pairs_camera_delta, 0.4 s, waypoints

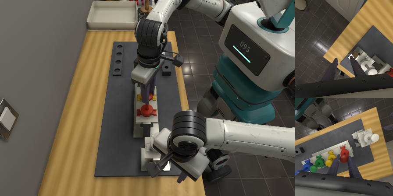R 3 -6 683, -1 61 79, -48 69 -54, 31. L 75 219 569, -2 61 79, -76 -52 39, 50. Base. Camera 777, 2 -61 -79

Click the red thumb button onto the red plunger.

R: position x=-5 y=+8 z=+3 rotation rx=-0.4 ry=-0.3 rz=+0.4 grip=-10 | L: position x=+0 y=-1 z=+0
